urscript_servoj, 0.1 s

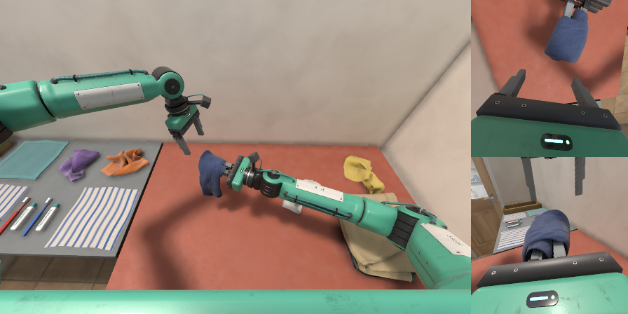R joints 43 33 -74 105 -30 0 75, 555 75 1057, 39 92 -4, 92 -39 8, 13. L joints 95 38 -99 96 102 -76 -54, 607 142 1123, -6 -19 -98, -94 33 -1, 90. Torso joints 782. Base. Head 0 48. Camera 135 0 1571, 67 0 -75, 0 -100 0
servoj([0.7519, 0.5724, -1.2984, 1.8275, -0.5185, -0.0066, 1.3008]) # right
rq_move(226) # right
servoj([1.6654, 0.6587, -1.7349, 1.6683, 1.7834, -1.3312, -0.9370]) # left
rq_move(46) # left
set_torso([0.782])
set_base([0.000, 0.000, 0.0000])
set_head([-0.0015, 0.8387])

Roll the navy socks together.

servoj([0.6559, 0.5518, -1.2097, 1.8319, -0.5461, -0.0014, 1.2684]) # right
rq_move(225) # right
servoj([1.6649, 0.6581, -1.7352, 1.6671, 1.7831, -1.3311, -0.9376]) # left
set_base([0.000, 0.000, 0.0004])
set_head([-0.0027, 0.8387])
